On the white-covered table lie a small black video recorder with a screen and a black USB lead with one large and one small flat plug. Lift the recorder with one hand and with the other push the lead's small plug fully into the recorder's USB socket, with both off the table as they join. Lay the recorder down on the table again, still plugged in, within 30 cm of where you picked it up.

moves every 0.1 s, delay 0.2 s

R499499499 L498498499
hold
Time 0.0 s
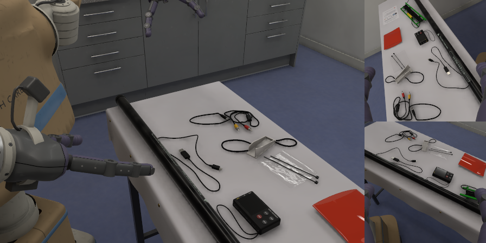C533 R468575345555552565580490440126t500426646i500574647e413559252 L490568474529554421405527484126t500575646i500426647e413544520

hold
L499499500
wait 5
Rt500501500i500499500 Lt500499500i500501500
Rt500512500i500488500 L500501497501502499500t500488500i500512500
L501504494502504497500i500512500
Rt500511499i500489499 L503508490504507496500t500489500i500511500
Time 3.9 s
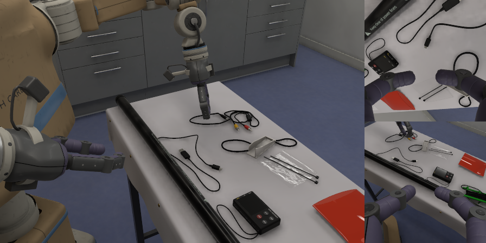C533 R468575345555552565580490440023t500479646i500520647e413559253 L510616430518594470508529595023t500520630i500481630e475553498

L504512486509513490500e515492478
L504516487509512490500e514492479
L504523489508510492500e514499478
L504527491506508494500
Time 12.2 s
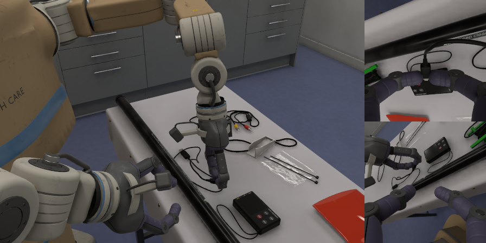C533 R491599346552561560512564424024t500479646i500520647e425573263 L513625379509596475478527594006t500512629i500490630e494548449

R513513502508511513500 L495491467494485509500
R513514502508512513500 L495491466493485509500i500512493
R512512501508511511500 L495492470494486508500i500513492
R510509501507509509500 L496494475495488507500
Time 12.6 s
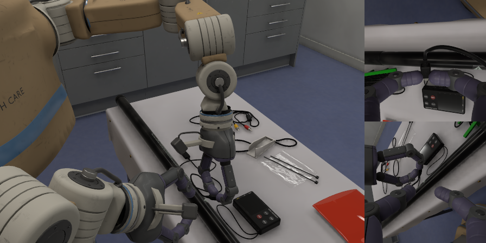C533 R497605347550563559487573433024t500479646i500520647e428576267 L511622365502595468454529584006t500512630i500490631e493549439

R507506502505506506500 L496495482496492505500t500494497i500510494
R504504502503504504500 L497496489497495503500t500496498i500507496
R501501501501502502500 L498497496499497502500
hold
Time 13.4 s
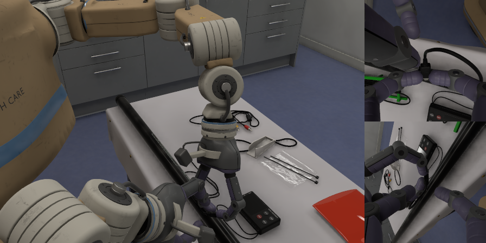C533 R501610347549564559470576443024t500479646i500520647e430579270 L509620354498592462438529573006t500512630i500490631e492551431

R501501502
R502503504
R503506507500501499500
R505508509500501498500
R507509510501501497500
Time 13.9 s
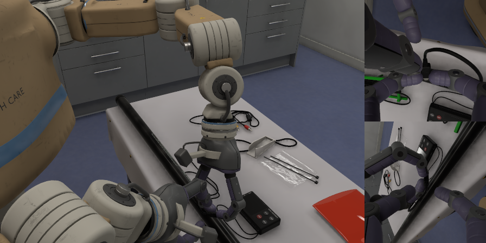C533 R502611348549564559470576443024t500479646i500520647e430579271 L509620354498592462438529573006t500512630i500490631e492551431

R507509509
R505507508500501498500
R503504505
R500502503
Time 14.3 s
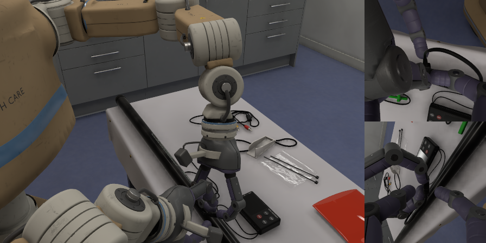C533 R506615352551562559471577444024t500479646i500520647e431582274 L509620354498592462438529573006t500512630i500490631e492551431

hold
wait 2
Rt500505500i500495500
hold
Rt500505500i500495500
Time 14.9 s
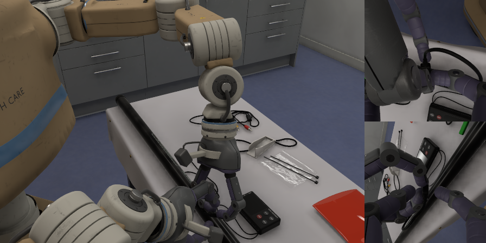C533 R506616352552562559471577444024t500479646i500520647e431584275 L509620354498592462438529573006t500512630i500490631e492551431

Rt500505500i500495500
Rt500505500i500495500
Rt500505500i500495500
Rt500506500i500495500
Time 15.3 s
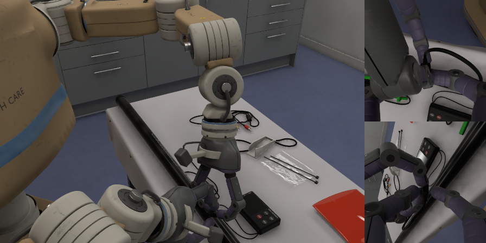C533 R506616352552562559471577444014t500485646i500515647e431584275 L509620354498592462438529573006t500512630i500490631e492551431

Rt500506500i500499500
Rt500508496i500489495
Rt500521487i500468480
Rt500533476i500453462
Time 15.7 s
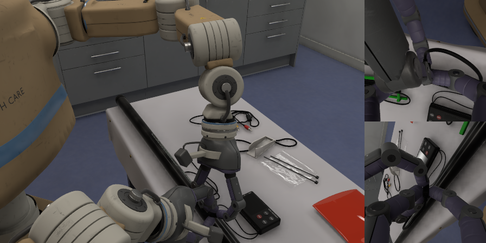C533 R506616352552562559471578444005t500490647i500512648e431584275 L509620354498592462438529573006t500513630i500490631e492551431

Rt500536473i500451456
Ri500452458
hold
R499498500 Lt500495497i500508496
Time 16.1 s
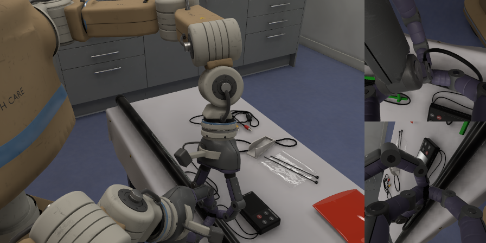C533 R506616353552562559471578444001t500492645i500509646e431584275 L509620354498592462438529573006t500513630i500490631e492551431

Rt500534475 Lt500494497i500509495
Lt500493496i500511494
Lt500492495i500512493
Lt500491495i500513492
Li500514492
hold
Lt500493496i500512494
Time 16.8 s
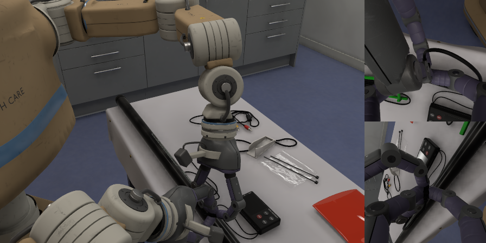C533 R507616353552562559471578444001t500492645i500509646e431583275 L509620354498592462438529573006t500512630i500490631e492551431

Lt500500503i500504502
Lt500520516i500482516
Lt500544518i500453518
R499498501 Lt500555511i500440511
Li500454501
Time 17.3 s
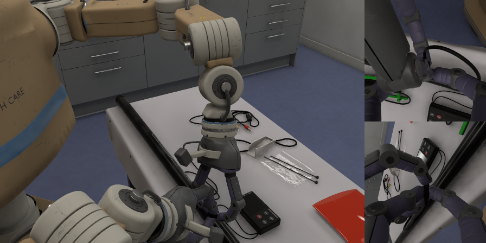C533 R507616352552562559471577444001t500492645i500510646e431584275 L509620354498592462438529573024t500522641i500482641e492551431

hold
Lt500509498i500491498
Li500496499
hold
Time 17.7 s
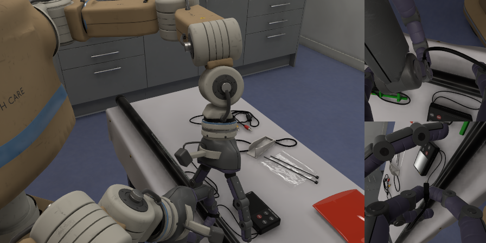C533 R507616352552562559471577444001t500492645i500510646e431583275 L509620354498592462438529573125t500571647i500429647e492551431

hold
L500496503t500498500i500502500
L502494506t500488500i500512500
L505490510
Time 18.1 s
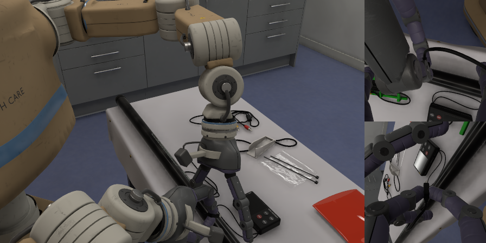C533 R507616353552562559471577444001t500492645i500510646e431583275 L509620354498592462438529573126t500575646i500426647e492551431

R499498500501500500500 L507487513500501499500t500490499i500510499
R499498500502501501500 L508486515500503498500t500493502i500513503
R498499500504502502500 L507488515500505498500t500501500i500502500
R498500500507504504500 L507492513501507497500t500502499
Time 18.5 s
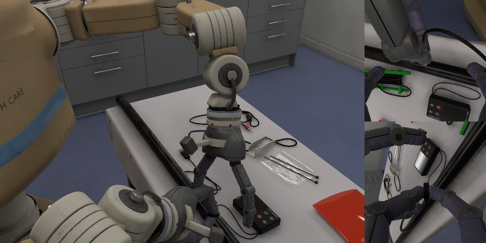C533 R507616352552561559471578444000t500492645i500510646e431584275 L512616358498592462439529574106t500562646i500439647e493549434

R499500499510506506500 L505496510501509496500t500501498i500496498
R498500498513507508500 L504498509502510494500t500488501i500517500
R498499499515507508500 L503499508502511494500t500472501i500541497e499493501
R498500499516508509500 L503500507501512494500t500501500i500496499
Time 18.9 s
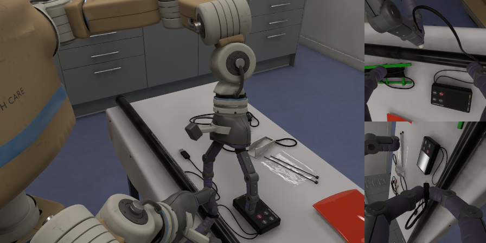C533 R506617352552559562464581453000t500492645i500510646e430586274 L515613363498593462447531579104t500562646i500441647e493547437

R498500499516508509500 L503500507501512494500
R498501499516509509500 L503501508501512494500
R498501499515508509500 L503500508502511494500
R498500499516508509500 L503500508502511494500
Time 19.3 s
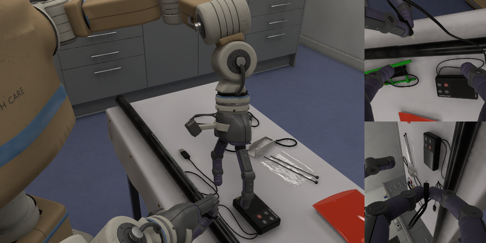C533 R506617352553550569448583480000t500492645i500510646e426592273 L517614366500593465466534588094t500557647i500446648e493544439

R498500499516508509500 L502500507501511494500i500499500
R498500499515508509500 L502500507501512494500
R498500499516508509500 L503500508501512494500
R498500499516509509500 L503500508502512494500
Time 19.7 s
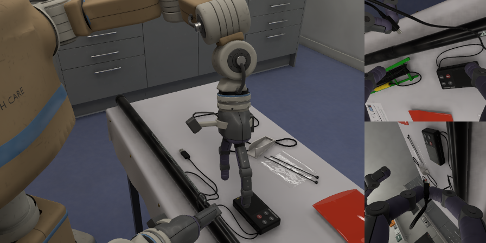C533 R506617351555541573436577505000t500492645i500510646e421598273 L519614369503594466484534593103t500560646i500440647e493543441

R498500500516509509500 L503500508502512494500
R497500500516508509500i500451457 L503500507501511494500
R498500500516508508500 L503500507501511494500
R498501500515508509500 L503500508501512494500
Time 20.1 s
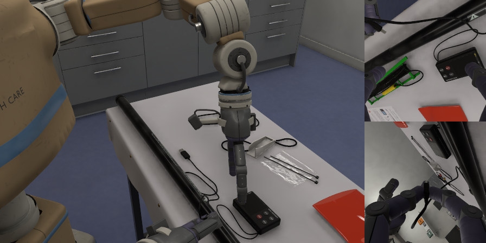C533 R506617351559532574429564530000t500492645i500510646e416604274 L521615372505594468504532595103t500560646i500440647e492542442

R498500500516508509500 L503500508501512494500
R498500499516508509500 L502500508501511494500
R497501500516508509500 L502501508502512494500
R497500500516509509500 L503500508502512494500
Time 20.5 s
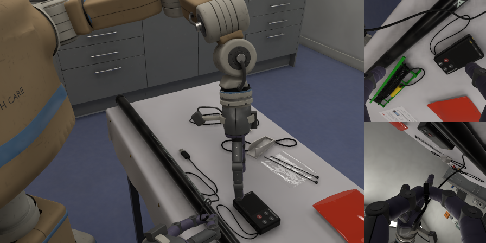C533 R505618351564523573426545550000t500492645i500510646e411610277 L523616375508594468522530593103t500560646i500440647e493542445

R498500500516509509500 L503500507502511494500
R498500499516508509500 L503500507501511494500e499495503
R498500499515508508500 L503500507501512494500e499496504
R498499500515508508500 L503500507501512494500
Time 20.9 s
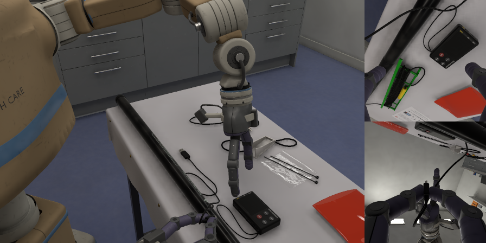C533 R505618350570516570428524566000t500492645i500510646e405616281 L524616377510594469538526589103t500560646i500440647e492541447

R497500501516508509500 L503500508501512494500
R498499500516509509500 L503500508501511494500
R498500500515509509500 L503500508502511494500
R498500500516508509500 L503500507502512494500
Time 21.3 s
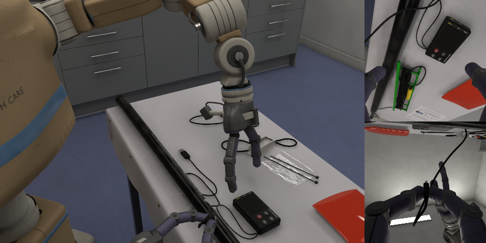C533 R504619350576510565435499576000t500492645i500510646e399621286 L526617380513594468555520581103t500560646i500440647e492540450

R498500500516508509500 L503500507501512494500
R498499499516508509500 L503500508501511494500
R497499500515508509500 L503500508501511494500
R497500500515508509500 L503500507501512494500
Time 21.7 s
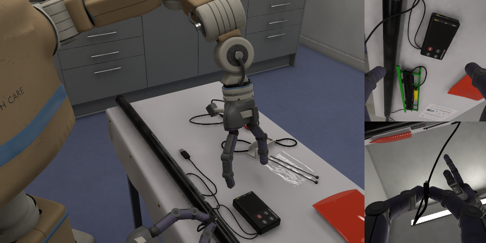C533 R504619349583507556448470580000t500492645i500510646e394625292 L528618384516593467571513570103t500560646i500440647e492539453

R498500500516509509500 L503501507502512494500
R498499499516509509500 L503503506502510495500
R498499500515508509500 L502507504501509496500
R498499500515508509500 L502514503500507496500
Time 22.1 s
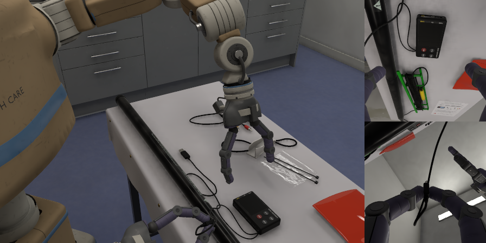C533 R504620349588506547463446576000t500492645i500510646e390628299 L530618387518593467582505557103t500560646i500440647e492539456

R498499500515508508500 L502521501500505497500
R498499499514508508500 L501524499
R498500499512507507500 L500523497
R498499500509505505500 L500518497
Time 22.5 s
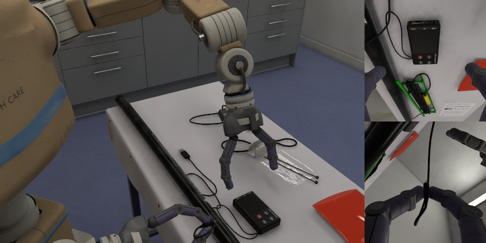C533 R503620349592508539480426565000t500492645i500510646e386630308 L532626388519592465587501549103t500560646i500440647e492543457

R499498500506503503500 L500512498e502506492
Re500499506
hold
L498499500
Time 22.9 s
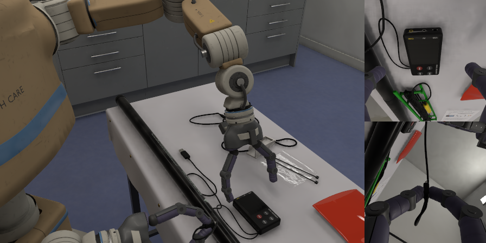C533 R504620349594511534489418556000t500492645i500510646e385631313 L532633387519592465587501549103t500560646i500440647e493547455

hold
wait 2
R498496499501500499500 L499501499t500495500i500505500
R498493500502499498500 L499504499
R499489500503499498500 L499508498i500505500
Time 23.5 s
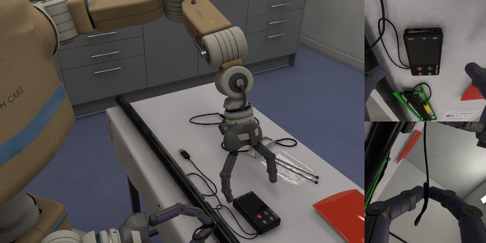C533 R503620349594511534489418556000t500492645i500510646e384631314 L532633387519592465587501549103t500560646i500440647e493547455

R499484500504498497500 L499512497t500498500i500505500
R499480500505497495500 L500515496501500499500i500505500
R499478500506497495500 L500517497t500503500i500505500
R499478500506498495500 L499516497i500505500
